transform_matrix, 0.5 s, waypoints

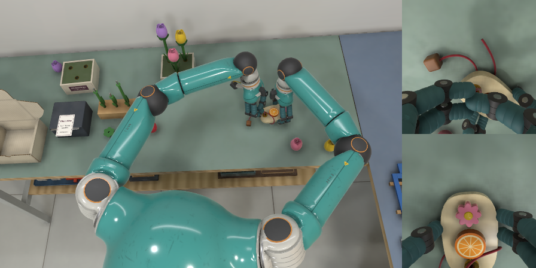R 598 -174 769, -3 3 -100, -87 -49 1, 57, tips 0 -37 145, 12 37 146, -12 38 146. L 569 -109 794, -8 -26 -96, 95 -30 0, 0, tips 0 5 130, 12 -2 131, -12 -2 131. Base. Camera -85 -172 1908, 42 19 -89, 26 -96 -9
right matrix: 0.490 -0.871 -0.028 0.598 -0.870 -0.491 0.031 -0.174 -0.041 0.009 -0.999 0.769; gripper: 0.057; thumb: 0.000 -0.037 0.145; index: 0.012 0.037 0.146; middle: -0.012 0.038 0.146
left matrix: 0.287 0.955 -0.079 0.569 0.919 -0.298 -0.257 -0.109 -0.269 0.002 -0.963 0.794; gripper: 0.000; thumb: 0.000 0.005 0.130; index: 0.012 -0.002 0.131; middle: -0.012 -0.002 0.131
base: 0.000 0.000 0.000

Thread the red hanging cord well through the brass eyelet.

right matrix: 0.490 -0.871 -0.028 0.598 -0.871 -0.491 0.032 -0.174 -0.041 0.009 -0.999 0.769; gripper: 0.064; thumb: 0.000 -0.042 0.146; index: 0.012 0.041 0.147; middle: -0.012 0.042 0.147
left matrix: 0.287 0.955 -0.079 0.569 0.919 -0.298 -0.257 -0.109 -0.269 0.001 -0.963 0.795; gripper: 0.019; thumb: 0.000 0.020 0.132; index: 0.012 -0.018 0.131; middle: -0.012 -0.018 0.131
